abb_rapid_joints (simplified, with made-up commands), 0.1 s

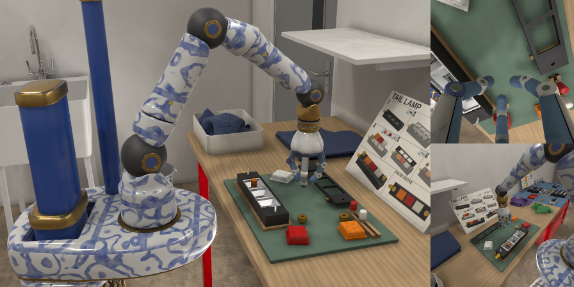R joints -27 26 -11 105 7 51 58, 482 143 95, -1 0 -100, 70 -71 -1, 30, tips 0 -23 147, 20 11 146, -20 11 146. Torso joints 541. Base. Camera 243 -1056 676, -1 93 -36, 100 0 -3
MoveAbsJ [-27.4,26.1,-11.1,104.7,6.6,50.6,58.4], v10, fine, tool0;
g_MoveTo 29.6;
Set_thumb [0.0,-23.1,146.8];
Set_index [19.6,10.8,146.2];
Set_middle [-20.0,11.2,146.3];
Set_torso [540.8];
Set_base [0.0,0.0,0.0];

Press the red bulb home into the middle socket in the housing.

MoveAbsJ [-23.9,32.1,-14.0,95.1,9.1,54.3,63.4], v400, fine, tool0;
g_MoveTo 29.8;
Set_index [20.2,11.5,146.3];
Set_middle [-20.4,11.9,146.4];
Set_base [0.1,0.0,0.0];
